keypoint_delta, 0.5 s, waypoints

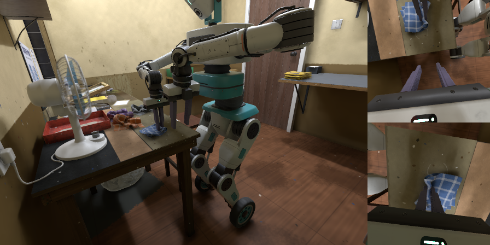R -146 366 840, 0 100 0, -84 0 -53, 12. L -30 270 651, -11 98 17, 85 0 53, 50. Base. Camera 1134, -2 38 93, 100 6 0

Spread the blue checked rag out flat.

R506467507469501480482495488 L500500500 B500500500
